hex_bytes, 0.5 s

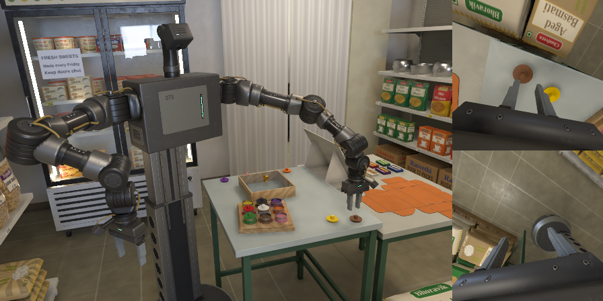R -320 609 862, 0 100 0, -85 0 52, 80. L 517 716 1301, -1 100 0, -93 -1 -36, 32. Camera 786, -2 31 95, 100 5 0

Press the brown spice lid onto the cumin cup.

8008008008008008004528317898AE800800800B53
